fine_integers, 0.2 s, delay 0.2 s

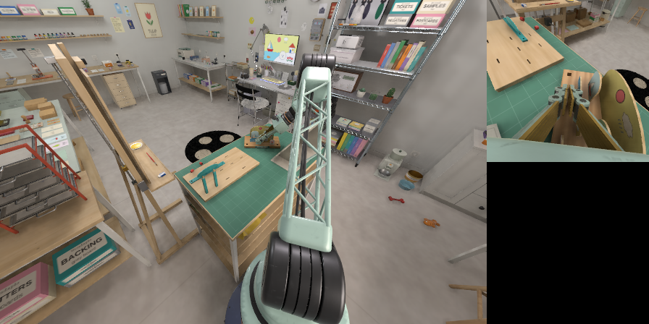R 697 -650 62, 51 50 -70, 70 -71 0, 3. Camera 40 152 770, 53 -52 -67, -70 -72 0
69747,-64999,6180,-24557,-10079,-10265,267

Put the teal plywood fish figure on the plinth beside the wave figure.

69739,-65007,5787,-24568,-10096,-10228,0
